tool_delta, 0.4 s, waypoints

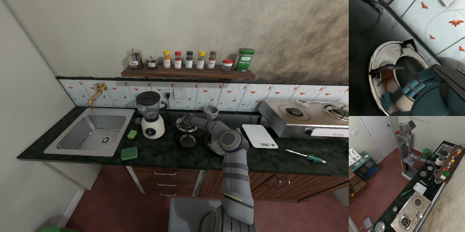R 96 680 624, -1 100 -4, 19 4 98, 31, tips 12 17 104, 17 61 105, 4 62 105. Base. Head 3 41. Camera 697, 0 66 75, 100 0 0

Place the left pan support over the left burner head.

R441472358499500500486t505537484i500476492m500486496 E501500
